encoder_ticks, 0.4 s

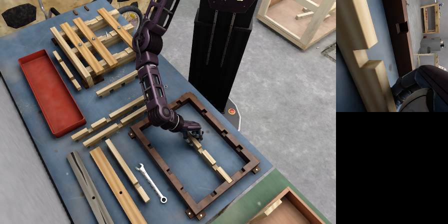R joints 41 22 -59 57 100 -65 -145, 494 -25 29, 41 44 -79, -77 64 -4, 13, tips 13 26 105, 20 52 105, 6 52 105, -9 36 47, -18 35 43. Torso joints 762. Base. Camera 928 -34 875, -54 -12 -84, -23 97 1
2516,2295,1380,2693,3181,1313,399,13,13,26,105,20,52,105,6,52,105,-9,36,47,-18,35,43,762,0,0,2048

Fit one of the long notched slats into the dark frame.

2517,2303,1380,2712,3178,1313,414,30,13,16,105,20,62,105,5,62,105,-9,35,50,-18,35,44,762,0,0,2048
